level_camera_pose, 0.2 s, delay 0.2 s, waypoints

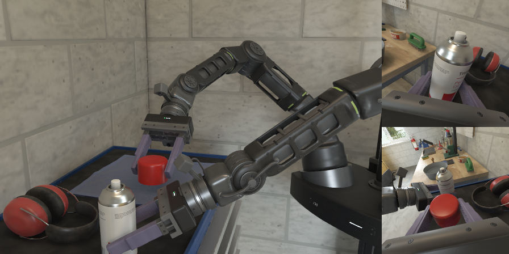R -83 276 707, -24 53 -81, -96 -1 28, 64. L -137 357 575, -89 43 -13, -15 0 99, 65. Camera 408, 0 25 97, 100 0 0
R479569427476553419404499528064 L466589394411543487485500599065

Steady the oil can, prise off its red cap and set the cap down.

R480579427482553417402500522050 L466589394410542487485500599050
